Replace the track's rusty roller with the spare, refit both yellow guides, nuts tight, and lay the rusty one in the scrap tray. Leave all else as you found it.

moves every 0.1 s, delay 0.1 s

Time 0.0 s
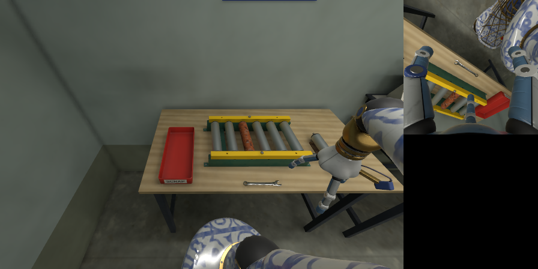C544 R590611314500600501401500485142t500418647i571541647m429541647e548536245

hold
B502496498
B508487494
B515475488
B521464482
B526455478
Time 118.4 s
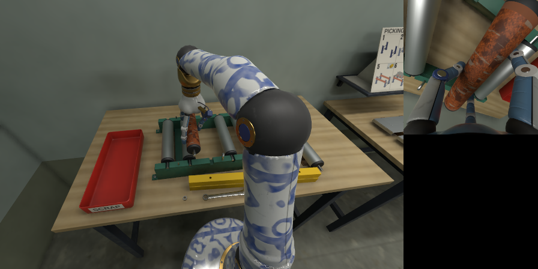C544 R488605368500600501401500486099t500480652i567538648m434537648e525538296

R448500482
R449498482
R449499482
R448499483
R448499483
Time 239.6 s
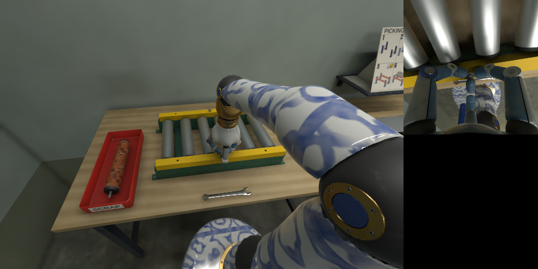C544 R521614343500600500594500465017t500483632i514509632m486508632e541533267

R500499500500444501500t500499501
R500499501500444500500i501500501m499500501
R500500500500444500500
R501500500500445501500
R500500500500445501500
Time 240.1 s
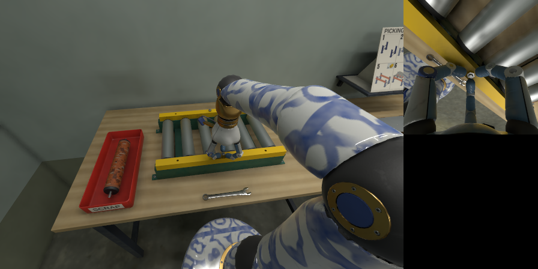C544 R521614343500600500577500563019t500482633i515509633m484509633e542533267

R500500500500444500500e506500502
R500500500500444500500
R500499500500444501500
R500499500500444500500
R500500500500445500500
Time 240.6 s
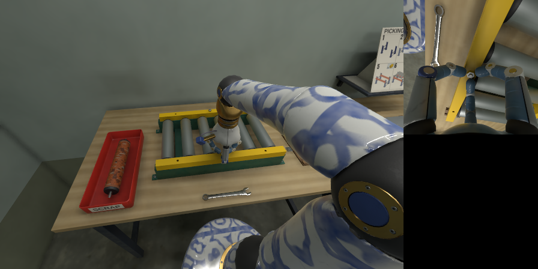C544 R521614343500600500483500599020t500482633i515509633m484509633e545533267

R500500500500445500500
R500500500500444500500e506501503
R500500500500444500500
R500500500500445500500
R500499500500445500500
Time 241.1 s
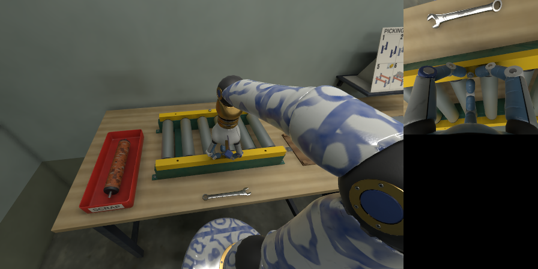C544 R521614343500600500406500535020t500482633i515509633m484509633e548533268

R500499500500444500500e509502504
R500500500500444500500
R500500500500445500500
R500500500500445500500e514503506
R500499500500444500500
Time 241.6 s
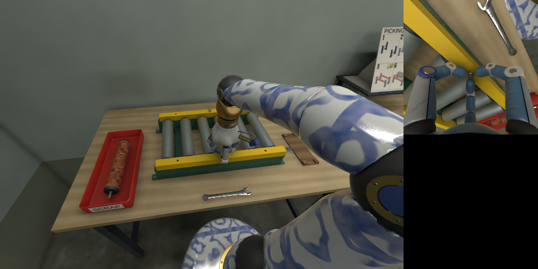C544 R521614343500600500423500437020t500482633i515509633m484509633e554535271

R500499500500448500500
R500500500500468500500
R500500500500489500500e507502503
R500500500
hold
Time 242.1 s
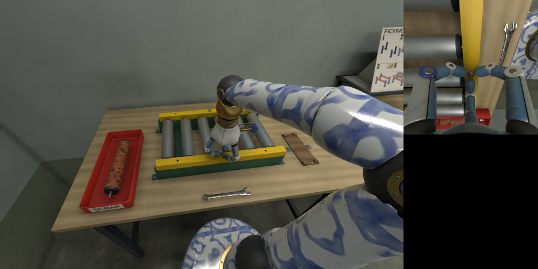C544 R521614343500600500463500407020t500482633i515509633m484509633e559536273

Rt500503500i497498500m503499500
R500500500500501500500t500505500i496497500m505498500
R500499500500502500500t500505500i495497500
R500499500500502500500t500505500i495497500m505497500
R500500500500504500500t500505500i495497500m505497500
R500500500500514500500t500499500i500500499
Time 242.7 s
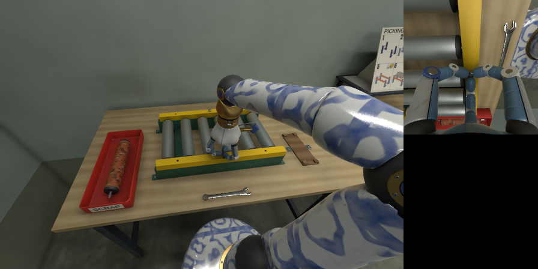C544 R521614343500600500460500408009t500488633i511506633m490506633e558536273

R500501500500527500500t500502497i495497496m504497496
R500502500500541500500t500503497i494497495m505497495
R500501500500551500500m504497496
R500501500500555500500i495497497
R500501500500556500500
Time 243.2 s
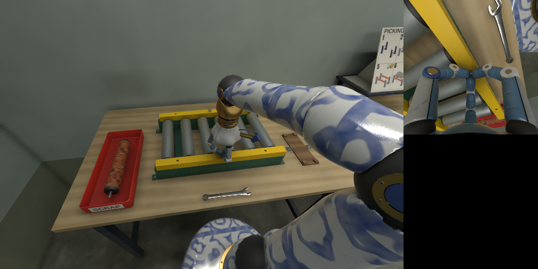C544 R521613343500600500411500454008t500488632i510506632m490506633e551534269

R500501500499556500500e490499498
R500501500499556500500
R500501500500556499500
R500501500500556499500
R500501500500556500500
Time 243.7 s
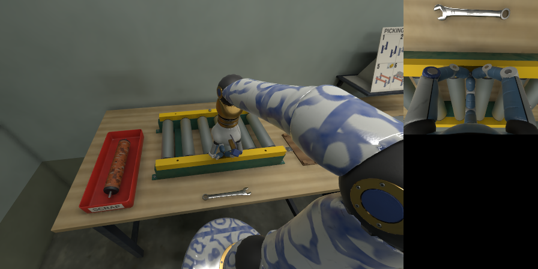C544 R521613343500600500416500554008t500488632i510506632m490505633e546533268

R500501500500556500500
R500501500500555500500
R500501500500555500500
R500501500500556500500
R500501500500556500500
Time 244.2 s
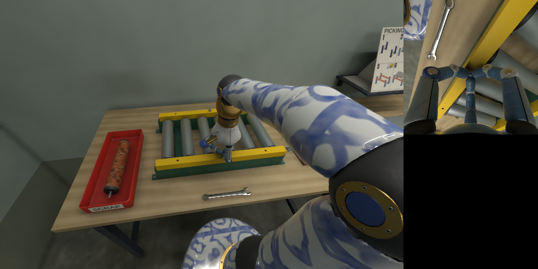C544 R521613343500600500504500600008t500488632i510506632m490505633e543533267

R500501500500556500500e500500500
R500501500500556500500
R499501500500556500500i497496498
R499501500500556499500
R499501500500555499500
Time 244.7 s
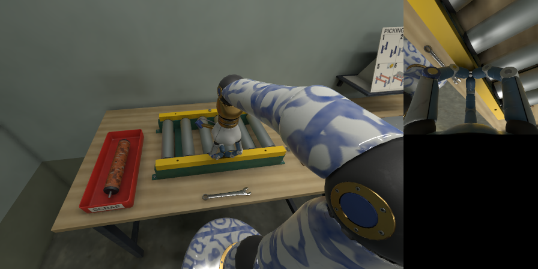C544 R521613343500600500589500546008t500488632i510506632m490506633e542533267

R500501500500552500500
R500501500500533500500
Rm506497496
Rt500504497i496495497m506497495
Rt500505497i495495496m507497495
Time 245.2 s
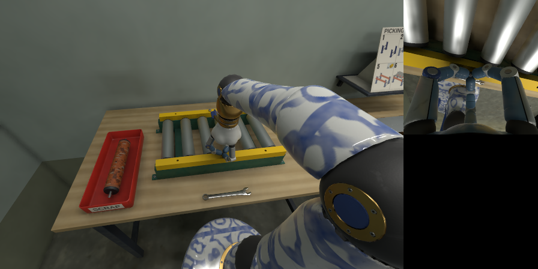C544 R521613343500600500599500487008t500488632i510506633m490506633e541533267

R499501500500500500500t500504498i496496497m506497496
Rt500501499i499499499m502499499
Rt500499500i501500500m499500500
Rt500498500i501501500m499501500
Rt500497500i502501500m498501500
Rt500497500i503502500m497502500
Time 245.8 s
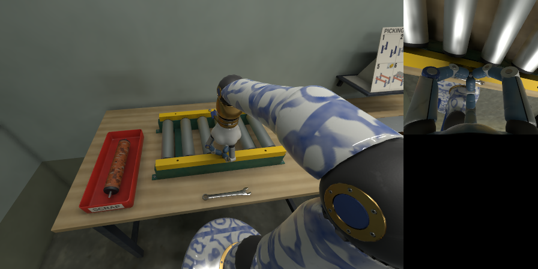C544 R521614343500600500599500487009t500487632i511506632m489506632e541533267

Rt500494500i506503500m494503500
Rt500490500i510505500m490506500
Rt500490500i509505500m490505500
Rm493504500
hold
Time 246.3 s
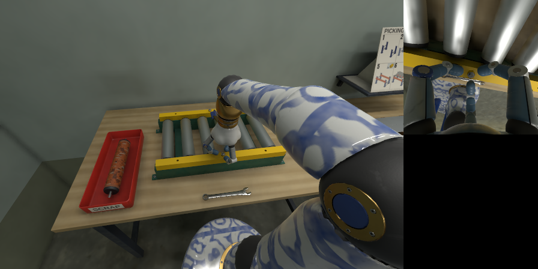C544 R521614343500600500599500487032t500476632i520512632m479512632e541533267

hold
R500499500
R501493500
R501487500500498500500
R501484496500492500500
R500485492500484500500
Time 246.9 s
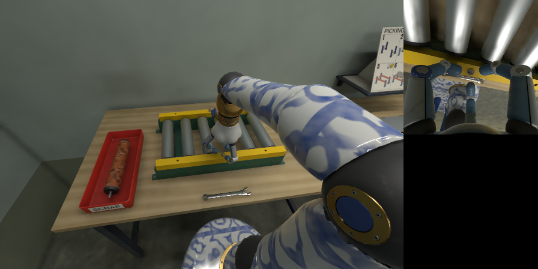C544 R521610343500600500600500490036t500474632i522513632m477513632e542533265

R501490487500473500500e515501490
R501497484500464500500e518502489
R502501482500460500500e519504489
R502502482499460500500e519505489
R502501481499460500500e520505490
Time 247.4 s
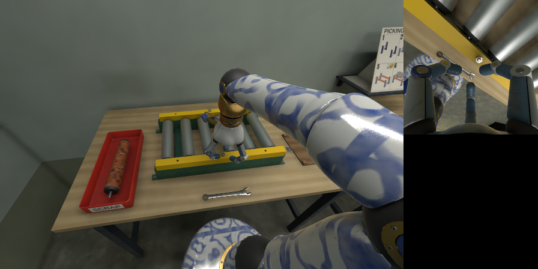C544 R522607335500600501588500547036t500474632i522513632m477513632e552535259

R501501481499460500500e522506491
R501501482500459500500e524507493
R501502482499459500500e525508494
R502504481499460500500e525509496
R502508482499461500500e526510498
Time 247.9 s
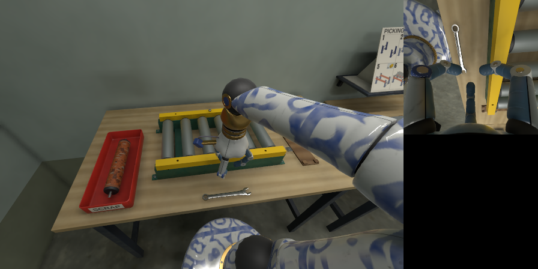C544 R523608325500600501530499595036t500474632i522513632m477513632e565539255

R501521485499468501500e520509501
R501535490499477500500e512505503
R500542495500488500500e502500506
R500541498e495496507
R500532499e492496506
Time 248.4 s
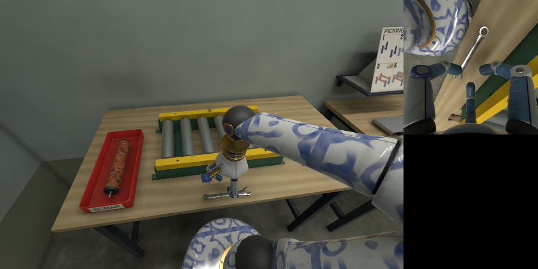C544 R523624319500600500487500599036t500474632i522513632m477513632e570540257

R501522500e493497505
R501511500
R500504500
hold
hold
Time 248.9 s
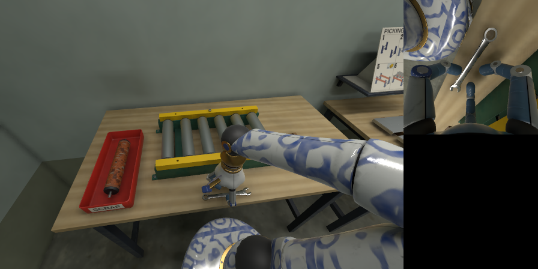C544 R523633319500600500487500599036t500474632i522513632m477513632e568539259

R500499500
hold
R500501500
R500503500
R500505500
R500506500500499500500
R500505500
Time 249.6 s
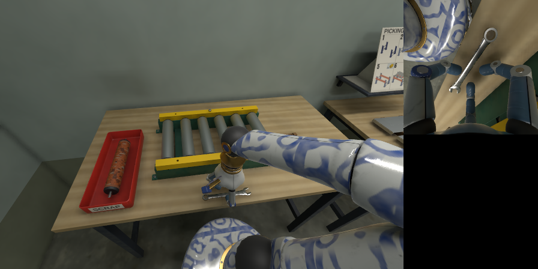C544 R523634319500600500487500599036t500474632i522513632m477513632e567539259

R500505500
R500505500
R500505500
R500505500
R500504500
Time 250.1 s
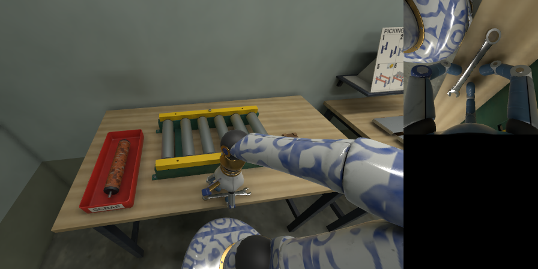C544 R523637319500600500486500599036t500474632i522513632m477513632e566538260

R500504500
R500505500
R500505500
R500499500
R500499500t500500501i501500501m500500501
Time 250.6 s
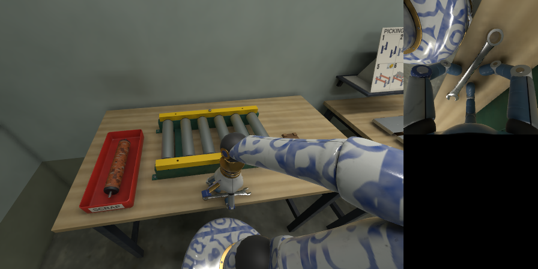C544 R523639319500600500486500599036t500474632i522513632m477513632e565538261

Ri500500501
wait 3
R500502500t500503500i498499500m502499500
R500503500t500505500i496498500m504498500
hold
Ri496498501m504498501
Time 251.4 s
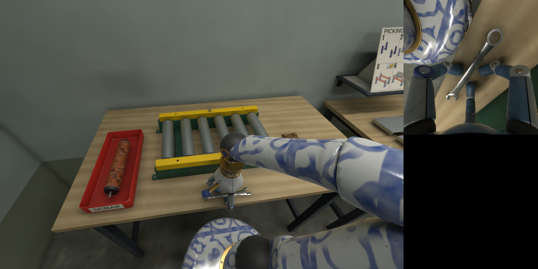C544 R523639319500600500486500599029t500478632i519511632m480511632e565538261

Rt500502501i497498501m504498501
Rt500502501i496498501
Rt500503500i496498500m504498500
Rt500503500i496498500m504498500
Rt500504500i496498500m504498500
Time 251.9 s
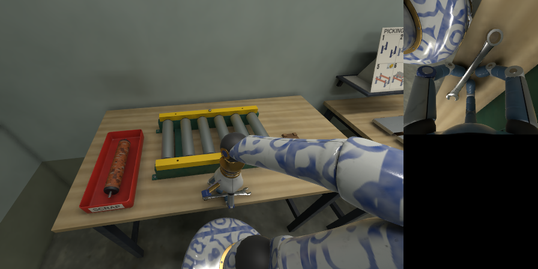C544 R523639319500600500486500599019t500481632i514508632m485509632e564538261

Rt500498501i497498501m503498501
Ri497498501m503498501
Ri497497501m504497501
Ri496497500
Ri496497500m504497500
Ri496497500m504497500
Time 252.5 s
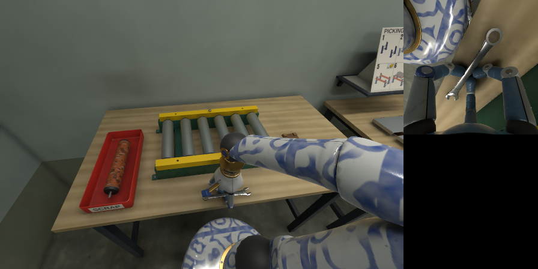C544 R523639319500600500486500599013t500480632i510506632m490506632e564538261

Ri496497500m504497500
Ri496497500m504497500
Ri496497500m504497500
Rt500503499i498499498m502498498
Rt500505498i496498496m504497496
hold
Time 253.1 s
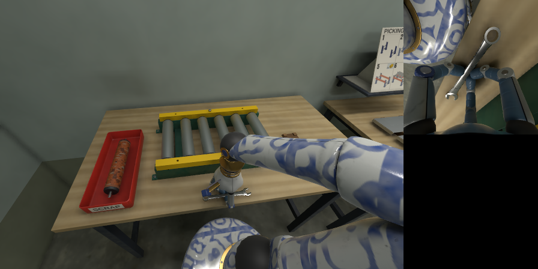C544 R523639319500600500486500599009t500480632i507504632m493505632e564538261

R500498499t500505498i495497497m505497497e499495501
R500489499e499486501
R500480499e500480500
R500475500e502479499
R500473500e502480498
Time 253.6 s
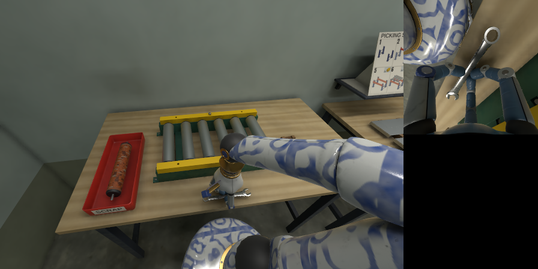C544 R523638319500600500486500599008t500481632i507504633m493505633e565538260

R500476500e501479499
R500482500e498478502
R500489500e496481504
R500496500
hold
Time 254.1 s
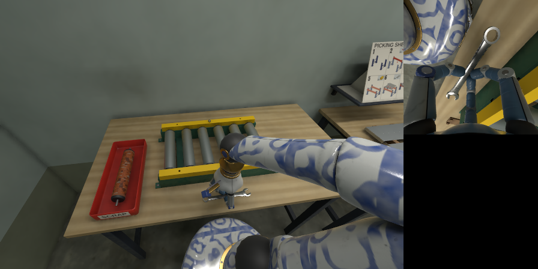C544 R523640319500600500486500599008t500481632i507504633m493505633e565538261

hold
hold
hold
R500489500
R500477500
R500466501
